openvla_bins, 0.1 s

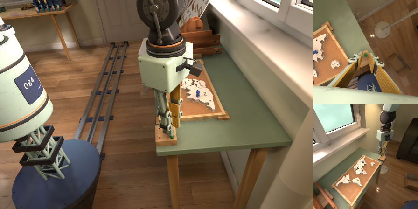R 44 61 600, 9 78 62, -57 55 -61, 28. Camera 504, -10 -78 -62

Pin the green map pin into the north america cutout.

129 131 131 128 128 128 40
